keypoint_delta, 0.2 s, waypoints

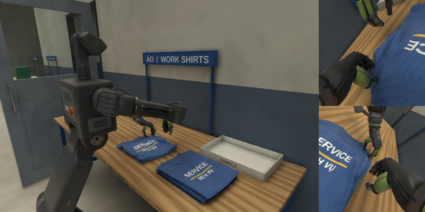R 45 531 1251, 0 100 1, -61 -1 79, 34, tips 15 22 125, 21 71 126, 4 71 126, -13 72 121, -28 74 109. L -93 602 1356, 5 100 1, -96 5 -27, 36, tips 15 -21 124, 21 -72 125, 4 -72 125, -12 -72 122, -28 -75 110. Base. Camera 619, -1 26 96, 100 3 0

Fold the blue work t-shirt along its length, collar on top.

R500500500503500497497500504t500500500i500500500m500500500r500500500l500500500 L500503501508500501491501497t500495500i500504500m500505500r500505500l500504500 B500500500
